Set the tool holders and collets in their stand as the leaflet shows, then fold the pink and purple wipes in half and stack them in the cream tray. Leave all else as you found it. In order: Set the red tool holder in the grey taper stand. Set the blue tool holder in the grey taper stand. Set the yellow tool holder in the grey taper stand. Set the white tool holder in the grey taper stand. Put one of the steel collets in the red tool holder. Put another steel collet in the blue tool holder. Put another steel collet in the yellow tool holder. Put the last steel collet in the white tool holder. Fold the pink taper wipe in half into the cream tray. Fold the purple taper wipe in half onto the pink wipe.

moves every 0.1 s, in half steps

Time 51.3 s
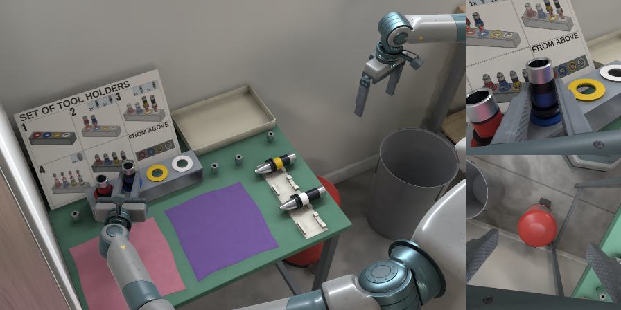C549 R611787547500600500423500436128e694732557 L433810499501524597600500499033e481781364

hold
hold
hold
L502496499500500500500
hold
hold
L503496500
L502496499
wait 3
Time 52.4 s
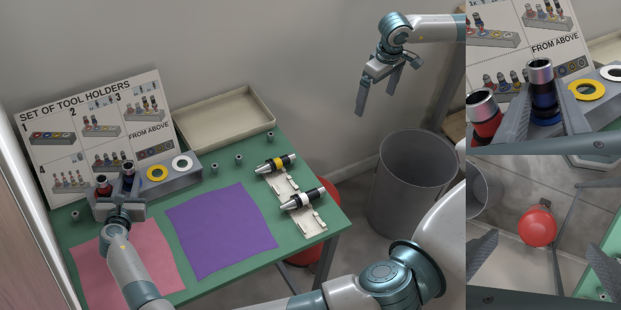C549 R611787547500600500423500436128e694732557 L433810499501524597600500499033e481781364

L503496500500500500517
hold
hold
L504492483
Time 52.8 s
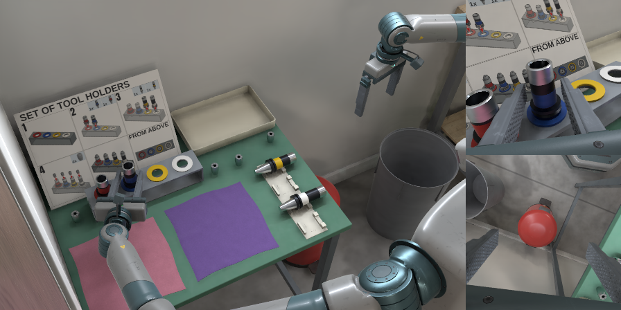C549 R611787547500600500423500436128e694732557 L433810499501524597600500499050e481781364

L504478459501500502503
L504448441
L507416435
L524406455494504505500
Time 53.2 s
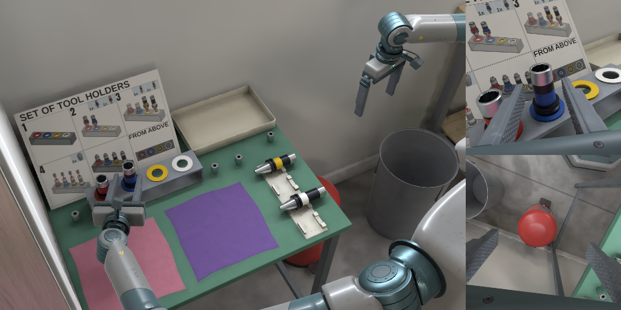C549 R611787547500600500423500436128e694732557 L433804492501523597600500499053e481777356

L553420485484512512500
L579448511473518515500
L595474526467520521503
L599492530463522522500
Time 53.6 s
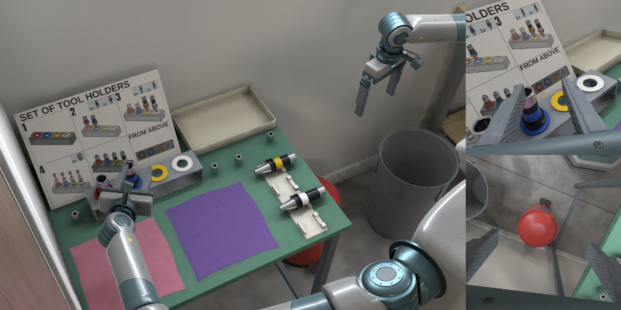C549 R611787547500600500423500436128e694732557 L444794491506535594599508491054e480765352

L603502532462522523500
L604510534462524523500e485440553
L604516534462524523500e486442563
L605518535463524525500
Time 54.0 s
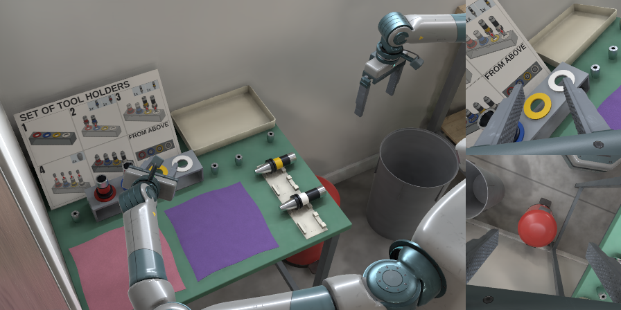C549 R611787547500600500423500436128e694732557 L461795497512555583595517476056e477754359

L604518534461522526500
L605518535460522524500
L604518534462522523500
L604518534462522523500
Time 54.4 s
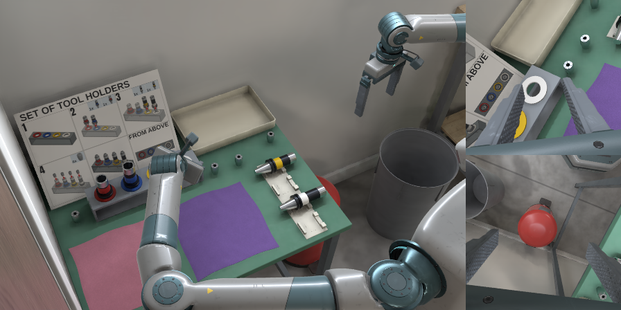C549 R611787547500600500423500436128e694732557 L478798503512573567588523459056e476746372

L603520532462522523500e507450617
L603516532463522525500
L603516532463524525500
L601516533463524525500
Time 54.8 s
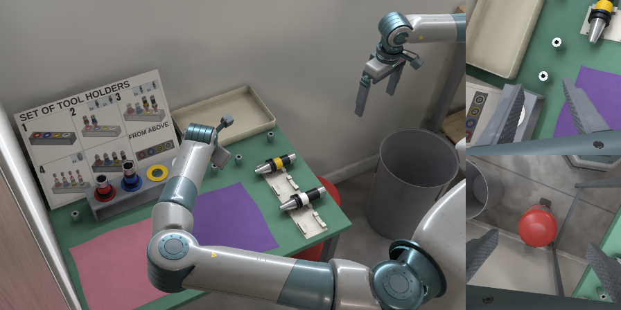C549 R611787547500600500423500436128e694732557 L495802509509587549579524443056e477738391

L600516532462522523500
L600514532462522523500
L600512532462522523500e563454650
L600514532460522524500
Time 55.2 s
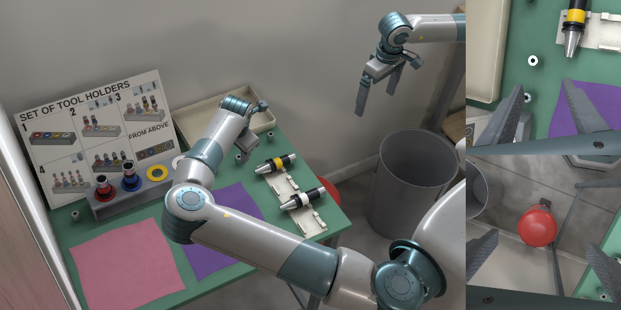C549 R611787547500600500423500436128e694732557 L511805515502596528568519429056e485731415

L600512532463522525500
L599512530463524525500
L597510532463524525500
L596518530463522525500
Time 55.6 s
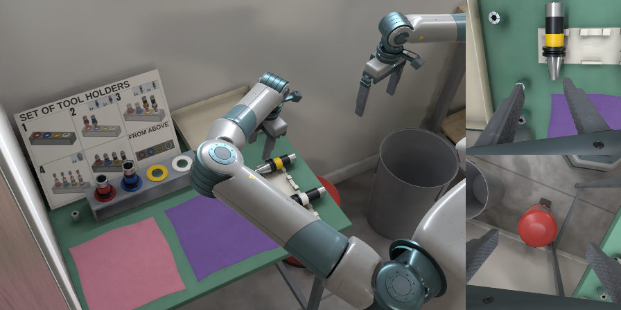C549 R611787548500600500423500436128e694732557 L528807520490599507555511417056e499726439

L593530530464522523500
L576548523470518518500
L550562515481512512500
L524556506
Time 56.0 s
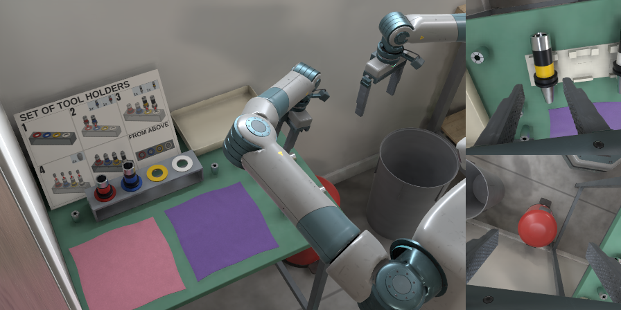C549 R611787548500600500423500436128e694732557 L541814525479597491545501411056e516729457

L507536499
hold
L503502497
hold
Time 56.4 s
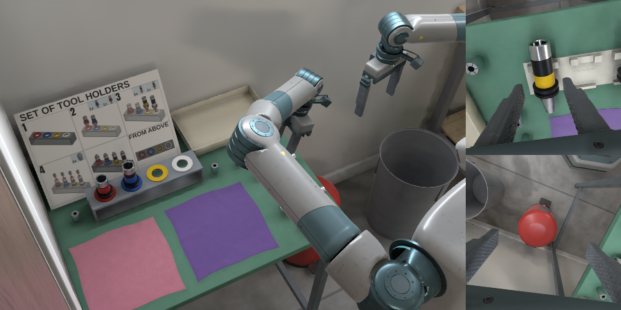C549 R611787547500600500423500436128e694732557 L542819525478597490545500410056e518731459

hold
hold
L499502496
L498520494
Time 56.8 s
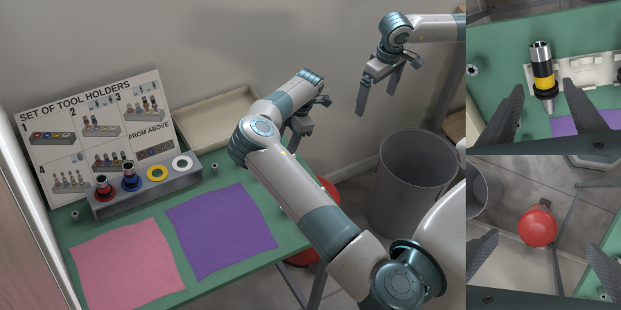C549 R611787548500600500423500436128e694732557 L542819525478597490544500410056e518732459

L498542494
L498558494
L496560495498502501500
L498544494
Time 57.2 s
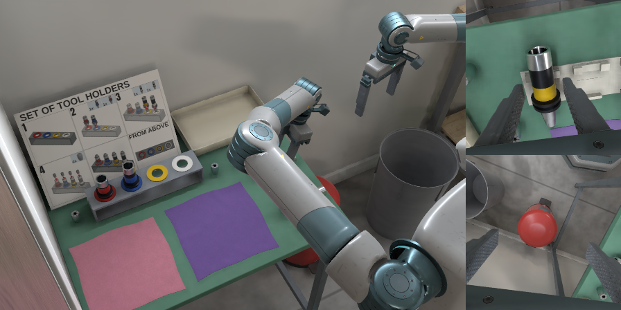C549 R611787548500600500423500436128e694732557 L542829525478597489544500410056e518737460

L499522496
hold
hold
hold
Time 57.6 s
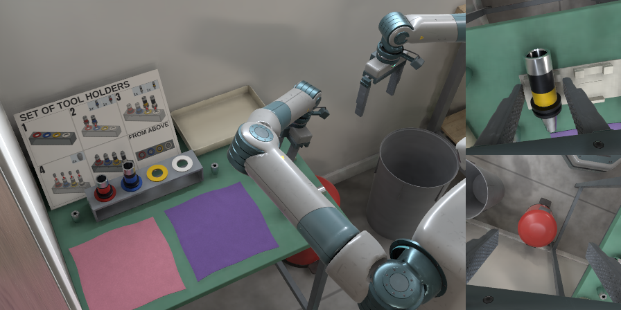C549 R611787547500600500423500436128e694732557 L542830525478597489544500410056e518738461

L500498497502500499460
L500498497502500499460
L500498497500500500460
L500498497500500500490
L500498497500500500490
L500498497500500500490
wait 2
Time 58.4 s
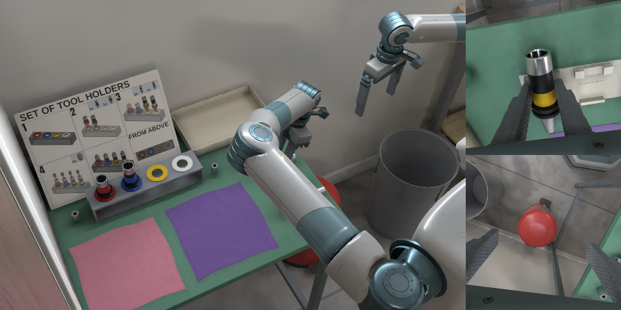C549 R611787548500600500423500436128e694732557 L542830525478597489544500410034e518738460

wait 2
L497468497
L493440495504498499500e492462488
L474420488513490494500
L457420479523484490500
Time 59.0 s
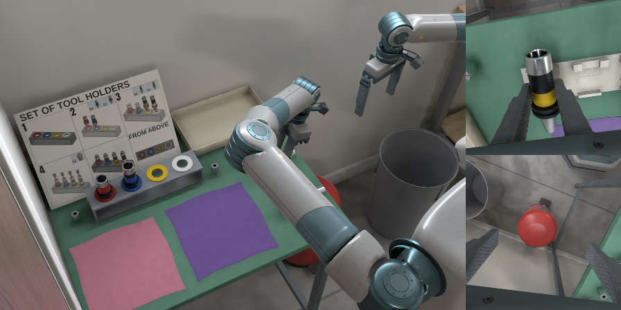C549 R611787548500600500423500436128e694732557 L540824525480598491545501411034e515734458

L440438471531478484500
L430456469535476482500
L425470470535476480500
L425474470537476481500
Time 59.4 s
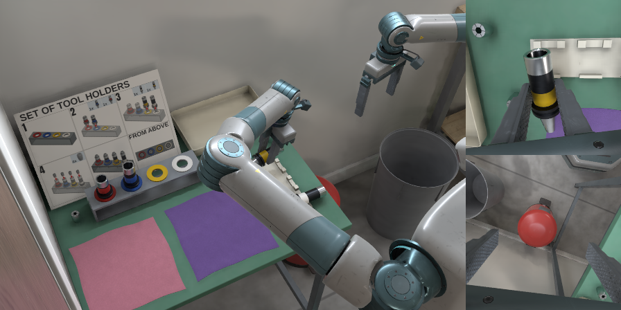C549 R611787547500600500423500436128e694732557 L530817520490599508557513419034e499730440

L425474470537476481500
L426472467537476481500
L426472467537476481500
L424472468538476480500e443526372
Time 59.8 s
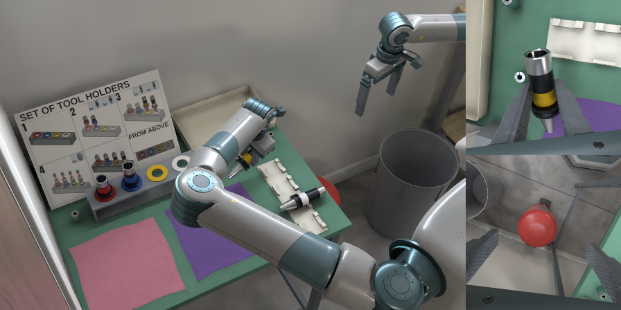C549 R611787548500600500423500436128e695732557 L517813516498596528569522431034e486733419

L424472468538474480500e452530372
L423472467538474480500e460530373
L423470467537476481500
L423470467537476481500
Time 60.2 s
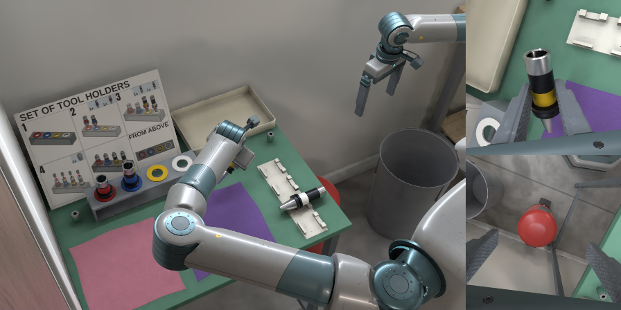C549 R611787547500600500423500436128e695732557 L504809511504587548581526447034e479738397

L421470468537476481500
L421470468538476480500
L421468468538476480500
L420468466538474480500
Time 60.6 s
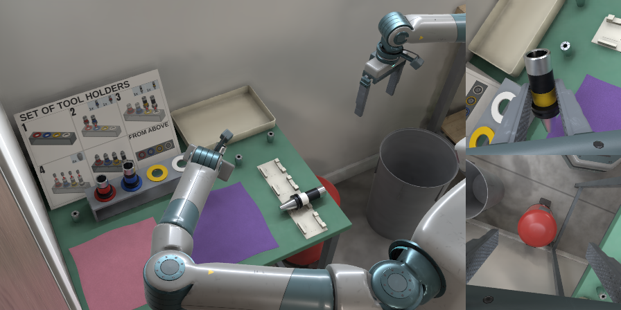C549 R611787547500600500423500436128e695732557 L491805506505575566590525465034e476745377

L420468466537474481500
L421468465537474481500e507528414
L420466466538476483500e509524420
L420468466539476481500
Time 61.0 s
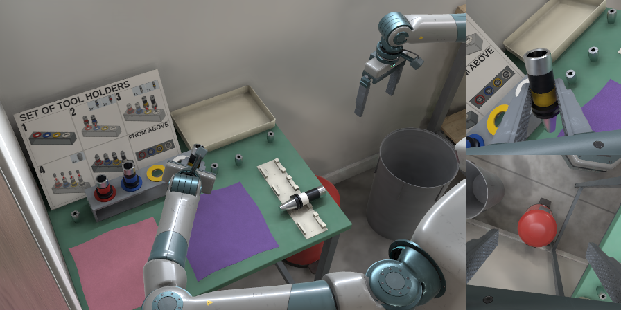C549 R611787547500600500423500436128e694732557 L478801501502558581597520483034e477750362

L419468465538476480500
L419466465538474480500
L419466465537474481500
L420470472537474481500
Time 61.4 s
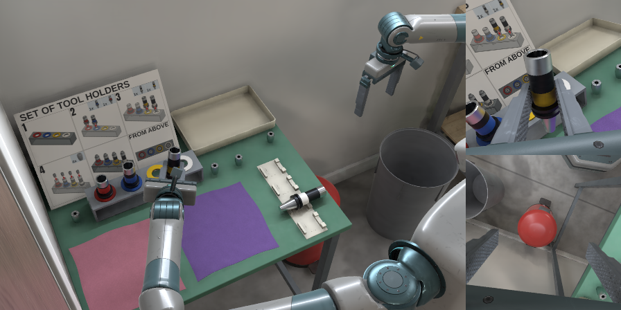C549 R611787547500600500423500436128e694732557 L464796496496540592599510500034e479755351

L426480509534478484500
L437490550526484488500
L455500576517490493500
L474504579
